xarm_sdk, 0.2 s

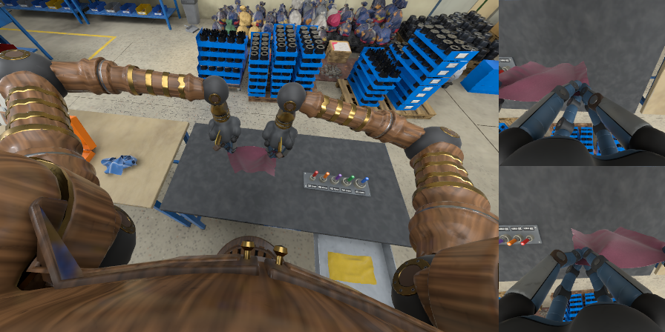R 533 -31 1142, -1 5 -100, 71 71 3, 1, tips 0 -8 180, 10 0 184, 0 13 181, -11 3 181. L 533 165 1142, 0 -6 -100, -71 71 -4, 0, tips 0 6 182, 13 0 184, -1 -11 184, -12 -4 181. Base. Camera 110 14 1741, 50 7 -87, 15 -99 0
right.set_servo_cartesian([533.3, -30.7, 1141.8, 178.3, -2.4, 135.2])
right.set_gripper_position(6)
right.move_thumb(0.0, -8.2, 179.8)
right.move_index(10.5, 0.0, 183.9)
right.move_middle(-0.4, 12.7, 181.0)
right.move_ring(-11.0, 3.4, 181.1)
left.set_servo_cartesian([533.0, 164.9, 1142.0, -177.9, -2.3, -135.0])
left.set_gripper_position(0)
left.move_thumb(0.0, 5.9, 181.8)
left.move_index(12.7, 0.4, 183.7)
left.move_middle(-1.1, -11.5, 184.2)
left.move_ring(-12.1, -3.8, 181.0)
base.move(0.0, 0.0, 0.0)

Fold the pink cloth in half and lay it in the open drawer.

right.set_servo_cartesian([530.7, -32.3, 1143.3, 178.0, -2.1, 135.2])
right.set_gripper_position(0)
right.move_thumb(0.0, 8.8, 169.1)
right.move_index(-19.8, -0.3, 165.8)
right.move_middle(-0.2, -13.2, 164.5)
right.move_ring(15.7, 0.2, 164.2)
left.set_servo_cartesian([530.6, 163.6, 1143.4, -177.8, -2.1, -135.0])
left.move_thumb(0.0, -15.1, 170.8)
left.move_index(-18.5, 0.2, 164.0)
left.move_middle(-0.4, 20.2, 165.5)
left.move_ring(14.2, -0.3, 164.7)
base.move(-20.4, -16.3, 0.0)
